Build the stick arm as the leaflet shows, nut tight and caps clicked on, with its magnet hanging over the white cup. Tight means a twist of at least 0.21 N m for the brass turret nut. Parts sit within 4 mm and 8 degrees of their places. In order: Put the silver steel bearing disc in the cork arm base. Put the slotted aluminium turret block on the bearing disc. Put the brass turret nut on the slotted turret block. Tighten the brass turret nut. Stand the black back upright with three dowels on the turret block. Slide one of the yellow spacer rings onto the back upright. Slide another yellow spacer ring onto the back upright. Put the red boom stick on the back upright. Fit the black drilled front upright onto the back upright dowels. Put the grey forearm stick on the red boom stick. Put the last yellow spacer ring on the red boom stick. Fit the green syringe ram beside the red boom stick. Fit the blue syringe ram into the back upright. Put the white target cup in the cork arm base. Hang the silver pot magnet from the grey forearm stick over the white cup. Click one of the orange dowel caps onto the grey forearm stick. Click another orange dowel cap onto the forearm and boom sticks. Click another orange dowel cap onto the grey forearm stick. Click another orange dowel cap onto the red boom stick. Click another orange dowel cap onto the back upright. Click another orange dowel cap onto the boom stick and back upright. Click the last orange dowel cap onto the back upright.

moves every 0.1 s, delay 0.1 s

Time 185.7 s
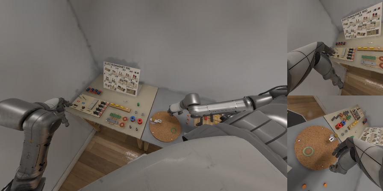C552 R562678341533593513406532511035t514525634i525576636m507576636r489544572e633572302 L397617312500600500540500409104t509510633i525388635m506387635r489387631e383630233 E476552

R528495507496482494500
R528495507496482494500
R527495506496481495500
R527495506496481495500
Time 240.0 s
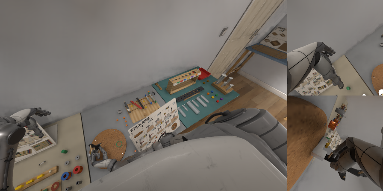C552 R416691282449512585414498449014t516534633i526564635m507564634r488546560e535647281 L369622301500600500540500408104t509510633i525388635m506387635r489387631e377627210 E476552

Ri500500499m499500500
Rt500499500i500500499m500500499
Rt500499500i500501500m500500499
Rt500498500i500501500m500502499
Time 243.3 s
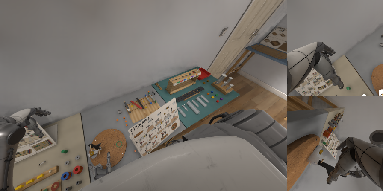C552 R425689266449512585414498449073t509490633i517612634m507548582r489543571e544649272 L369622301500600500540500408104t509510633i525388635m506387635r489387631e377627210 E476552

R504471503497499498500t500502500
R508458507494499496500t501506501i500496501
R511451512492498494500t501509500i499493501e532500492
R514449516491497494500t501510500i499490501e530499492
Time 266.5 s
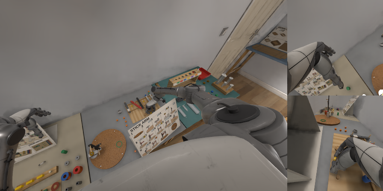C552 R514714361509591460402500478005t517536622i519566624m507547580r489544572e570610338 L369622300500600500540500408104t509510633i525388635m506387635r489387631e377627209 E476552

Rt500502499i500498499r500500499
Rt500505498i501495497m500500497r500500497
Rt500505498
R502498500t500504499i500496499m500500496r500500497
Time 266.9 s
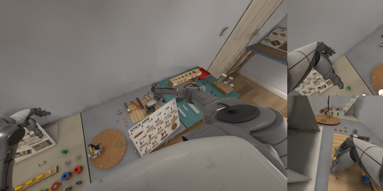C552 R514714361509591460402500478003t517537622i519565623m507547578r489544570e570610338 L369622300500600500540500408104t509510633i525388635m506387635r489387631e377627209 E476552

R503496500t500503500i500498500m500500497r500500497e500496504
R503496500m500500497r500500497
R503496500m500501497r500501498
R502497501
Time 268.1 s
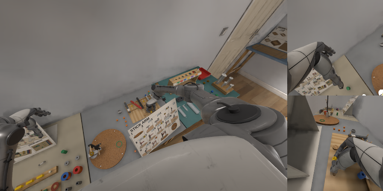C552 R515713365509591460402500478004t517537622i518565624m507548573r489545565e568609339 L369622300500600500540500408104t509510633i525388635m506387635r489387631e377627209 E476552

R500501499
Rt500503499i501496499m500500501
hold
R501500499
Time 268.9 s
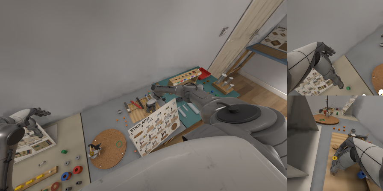C552 R515713365509591460402500478003t517537622i519565624m507548574r489545565e567610339 L369622300500600500540500408104t509510633i525388635m506387635r489387631e377627209 E476552

R500500499t500505499m500500498
Rt500504499
Rt500501500i500499500m500500501
R501500499t500499500i500501500r500500501
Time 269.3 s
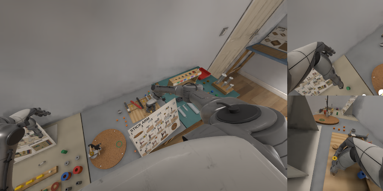C552 R515714365509591460402500478003t517537623i519565624m507548572r489545565e567610339 L369622300500600500540500408104t509510633i525388635m506387635r489387631e377627209 E476552

hold
Rt500499500i500501500
Rt500498500i500501500
Rt499496500i499504500
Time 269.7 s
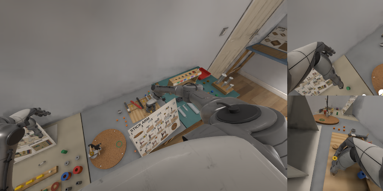C552 R515714365509591460402500478005t517536623i519566624m507548574r489545566e567610339 L369622300500600500540500408104t509510633i525388635m506387635r489387631e377627209 E476552

Rt499492500i499508500m500500502r500500502
Rt498489499i498510499m500499504r500499504
Rt498489499i498509499m500499505r500499504
Rt499491500i499504500r500499503
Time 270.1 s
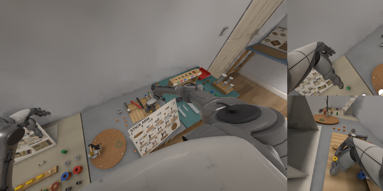C552 R515714365509591460402500478015t516530622i518575623m507547577r489544568e567610339 L369622300500600500540500408104t509510633i525388635m506387635r489387631e377627209 E476552

Rt499494500i500499500m500500502r500500502
Rt500501501
Rt501506500i501495499m500500498r500500498
R502499499t501507500i501495499m500500496r500500497
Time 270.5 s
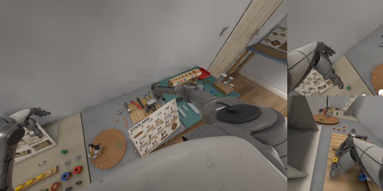C552 R515714365509591460402500478020t516525622i517575623m507547579r489544571e567610339 L369622300500600500540500408104t509510633i525388635m506387635r489387631e377627209 E476552

R501495499t501507499r500500497
R500490499501499501500t500498501i500501501m500500503r500500503
R500488498503496502500
R501488497504493503500r500500503
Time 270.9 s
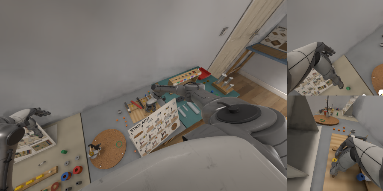C552 R515711365509592462403500477013t516530622i518572623m507547578r489543570e569609339 L369622300500600499540500408104t509510633i525388635m506387635r489387631e377627209 E476552

R500490497506490504500
R500491498508488504500
R500491497509486505500
R501490497509486505500e507492504
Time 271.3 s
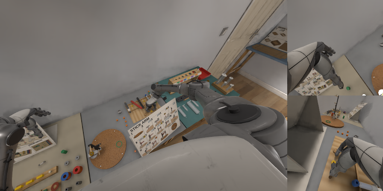C552 R515708365509596473408498462016t516528622i518573623m507547580r489543571e574606340 L369622300500600499540500408104t509510633i525388635m506387635r489387631e377627209 E476552

R501491497508486505500
R501491498508486505500
R501492497508486505500
R502491498509487505500
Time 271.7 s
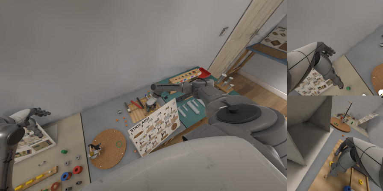C552 R515704365506599487418498443017t516527622i518573623m507547580r489543571e578602340 L369622300500600499540500408104t509510633i525388635m506387635r489387631e377627209 E476552

R501491498509487505500
R501492498508487505500
R501495498505492503500
hold
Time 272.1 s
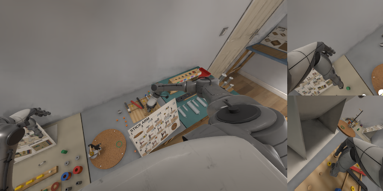C552 R515701365500600500430500428017t516527622i518573623m507547580r489543571e583599340 L369622300500600500540500408104t509510633i525388635m506387635r489387631e377627209 E476552

hold
R500499499
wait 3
Rt499498502i499505504m500500504
Rt497488509i501517511m499504522
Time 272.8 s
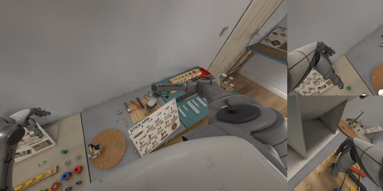C552 R515701365500600500430500428017t516527623i518574624m507547580r489543571e584599340 L369622300500600500540500408104t509510633i525388635m506387635r489387631e377627209 E476552

Rt495473512i502530512m498528546
Rt494469508i505531506m499554548
Rt496475501i506520500m501554531
Ri506508499m502535510
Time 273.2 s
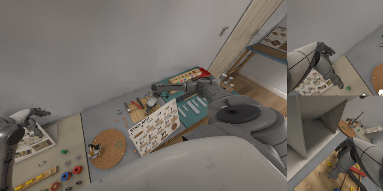C552 R515701365500600500430500428080t510499635i521607636m505584632r489543571e584599340 L369622300500600499540500408104t509510633i525388635m506387635r489387631e377627209 E476552

Rm501517500
Ri502501500m501510500
Rt500499500
Rm500503500
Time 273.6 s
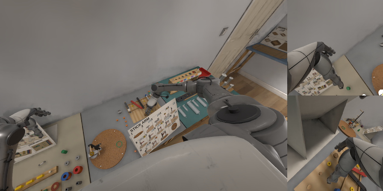C552 R515701365500600500430500428104t509491633i526612635m507611635r489543571e584599340 L369622300500600500540500408104t509510633i525388635m506387635r489387631e377627209 E476552

Rt501505501i500499500m500498500
R501495500t501509501i500495501m500494500
R502493501t502511501i500492500m500491500
R502501501t502511500i500490500m500489500
R501511500t502511500i500490500m500489500
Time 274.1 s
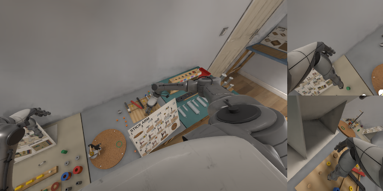C552 R516700365500600501430501428088t510500634i526605636m507605635r489543571e584598340 L369622300500600500540500408104t509510633i525388635m506387635r489387631e377627209 E476552

R500510499t502511500i500490500m500489500
Rt502510500i500490500m500489500
Rt502511500i500489500m500489500
Rt502510500i500489500m500489500
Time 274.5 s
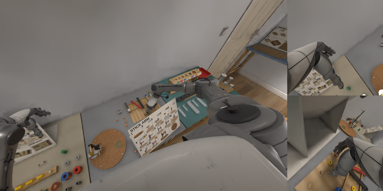C552 R516703365500600500430500428062t513514634i526592636m507591635r489543571e583600340 L369622300500600499540500408104t509510633i525388635m506387635r489387631e377627209 E476552

Rt501509500i500489500m500489500
Rt501508500i500489500m500489500
Rt501508500i500489500m500489500
Rt501507500i500494500m500495500
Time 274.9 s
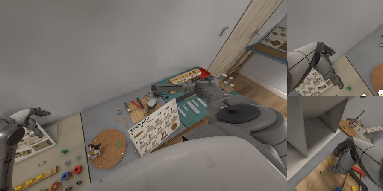C552 R516703365500600500430500428037t514525634i526578636m507577635r489543571e583600340 L369622300500600500540500408104t509510633i525388635m506387635r489387631e377627209 E476552

Rt500502500i500494500m500495500
Rt500503500
Rt500502499i500497499m500497499r500500499
R500502499500499500500t500499500i500499500m500499500r500500499
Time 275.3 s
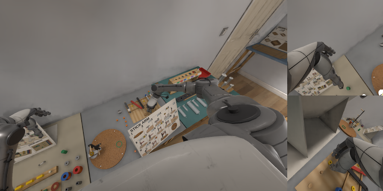C552 R516703365500600500430500428025t515529634i526571636m507571635r489543571e583600340 L369622300500600500540500408104t509510633i525388635m506387635r489387631e377627209 E476552

R500509499t500501500r499500500
R500513499r500500501e489507500
R500512499e489507500
R500509499500499501500e490507500
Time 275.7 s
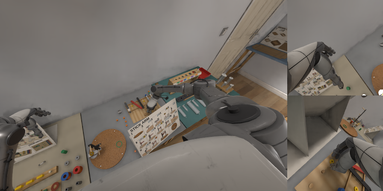C552 R515708365500600500431500428024t515531634i526570636m507570635r489543572e579603339 L369622300500600500540500408104t509510633i525388635m506387635r489387631e377627209 E476552

R501508499
R501506499500500500500
hold
hold
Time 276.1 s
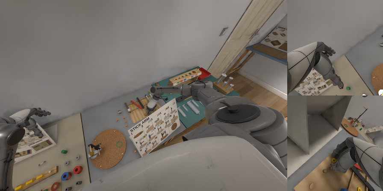C552 R515711365500600500431499427023t515531634i526570636m507570635r489543572e578605339 L369622300500600500540500408104t509510633i525388635m506387635r489387631e377627209 E476552

Ri500498500m500498500
Rt501504501i500494500m500495500
Ri500494500m500495500
Rt501504500i500494500m500494500
Rt501506500i500494500m500494500
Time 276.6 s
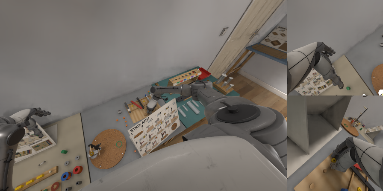C552 R515711365500600500431500427015t516534635i526565636m507566636r489543572e578605339 L369622300500600500540500408104t509510633i525388635m506387635r489387631e377627209 E476552

Rt501506500i500494500m500494500
Rt500501500i500498500m500494500
Rt501506498i499496498m500498498r500500499
Rt501511496i498494497m500496497r500500497
